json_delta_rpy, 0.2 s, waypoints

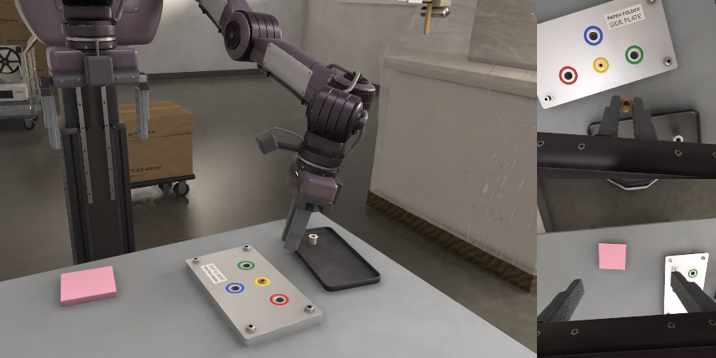R 504 -87 229, 0 0 -100, 0 100 0, 110. L 633 163 65, -11 -24 -96, -93 38 1, 15. Camera 1201 -211 421, -81 47 -35, 49 87 3

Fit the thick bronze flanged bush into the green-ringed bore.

{"right": {"position": {"x": 0.2, "y": 0.1, "z": -0.1}, "rotation": {"roll": 0.0, "pitch": -0.1, "yaw": 0.0}}, "left": {"position": {"x": -5.4, "y": -9.4, "z": -0.2}, "rotation": {"roll": -6.2, "pitch": 2.1, "yaw": 5.9}, "grip": 0.12}}
